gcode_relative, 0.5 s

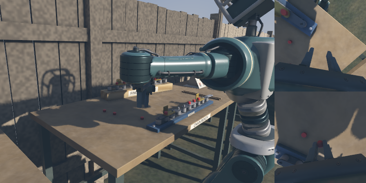R 485 80 67, 1 0 -100, 71 -71 1, 18. L 360 270 144, 1 0 -100, -37 93 0, 40. Base. Camera -188 912 417, 65 -72 -25, -74 -67 3

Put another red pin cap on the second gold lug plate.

T1 G91 G1 X-38.4 Y-110.3 Z31.0 A0.0 B0.0 C0.0 S0.2
T2 G91 G1 X74.8 Y-20.3 Z-12.8 A-0.1 B0.2 C6.7 S40.0
